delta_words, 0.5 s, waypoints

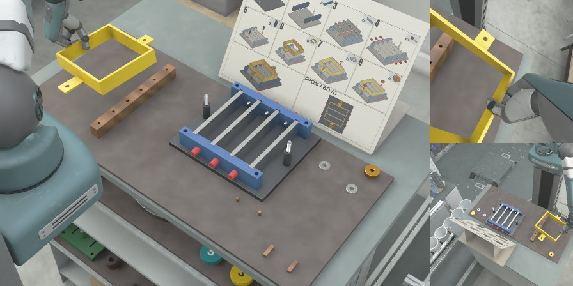R -310 979 1205, 51 79 34, -68 61 -41, 0, tips 39 50 116, 21 42 117, 5 40 64. Base. Camera 1079, 0 74 67, 100 0 0

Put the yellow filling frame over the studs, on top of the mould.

R right 122 up 9 near 45 tipaway 2 cw 22t480510497i498492494m500500500 B500500500
